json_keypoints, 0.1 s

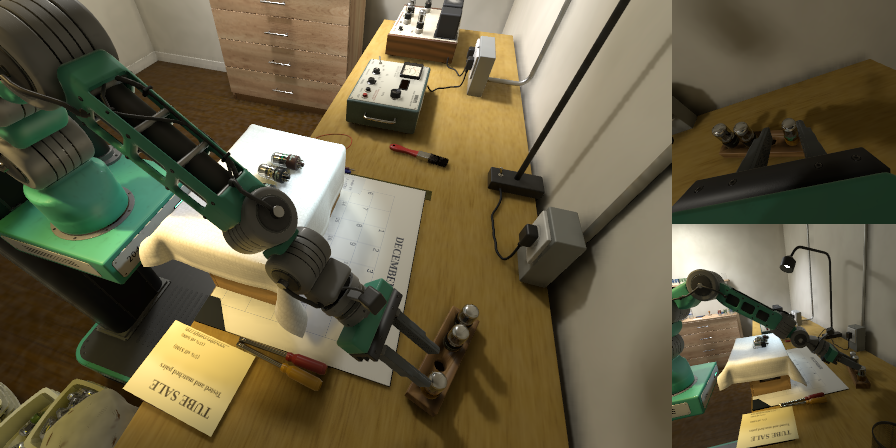R 790 -97 100, 82 -12 -56, -15 -99 0, 43. Camera 693 -287 618, -18 62 -76, 95 30 2
{"arm": {"points": [691.1, -82.3, 166.5, 794.3, -65.8, 99.7, 785.1, -127.9, 99.7]}}

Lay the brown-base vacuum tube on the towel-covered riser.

{"arm": {"points": [671.0, -51.5, 202.0, 771.4, -36.4, 130.6, 761.6, -98.4, 131.4]}}
